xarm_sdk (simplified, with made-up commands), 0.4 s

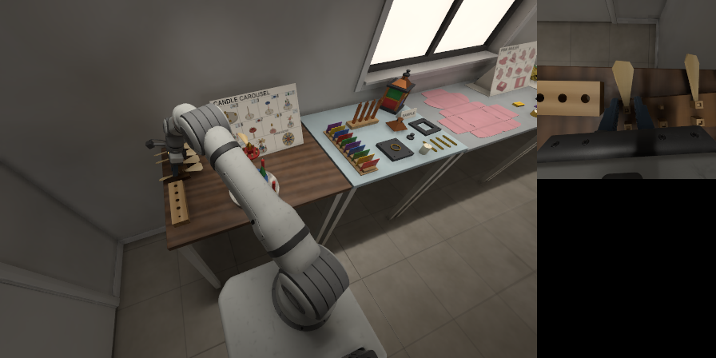R 705 305 48, -4 33 -94, 99 11 0, 24. Base. Camera -5 123 728, 59 -22 -78, -36 -93 0
arm.set_servo_cartesian([705.2, 304.6, 48.2, -179.9, -19.6, 96.3])
arm.set_gripper_position(186)
base.move(0.0, 0.0, 0.0)

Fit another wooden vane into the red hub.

arm.set_servo_cartesian([705.3, 304.5, 44.2, -180.0, -19.6, 96.3])
arm.set_gripper_position(62)
base.move(-0.2, 0.0, 0.0)
